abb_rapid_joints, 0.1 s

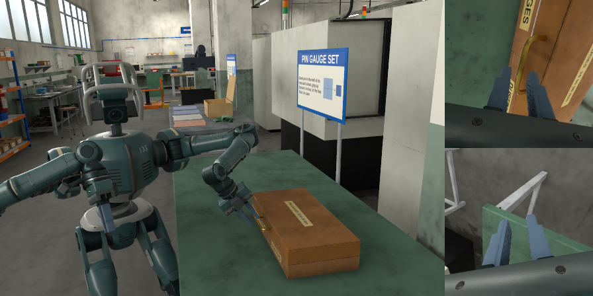R joints 93 48 -67 119 -100 102 -23, 453 -181 204, 43 1 -90, -90 0 -43, 22. L joints 106 42 -109 109 -109 101 37, 484 279 98, 24 53 -81, 36 73 58, 21. Torso joints 285. Base. Camera 1327 -395 634, -80 54 -26, 57 82 -5
T_ROB_R: MoveAbsJ [93.1,47.8,-66.8,119.3,-100.1,102.0,-22.7], vmax, fine, tool0;
T_ROB_R: g_MoveTo 21.8;
T_ROB_L: MoveAbsJ [106.3,42.3,-109.1,108.6,-108.6,101.5,37.1], vmax, fine, tool0;
T_ROB_L: g_MoveTo 20.9;
Set_torso [285.5];
Set_base [0.0,0.0,0.0];

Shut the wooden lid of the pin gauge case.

T_ROB_R: g_MoveTo 61.8;
T_ROB_L: MoveAbsJ [106.9,42.1,-108.3,108.9,-107.7,102.1,37.4], vmax, fine, tool0;
T_ROB_L: g_MoveTo 60.9;
Set_base [-0.1,0.0,0.0];
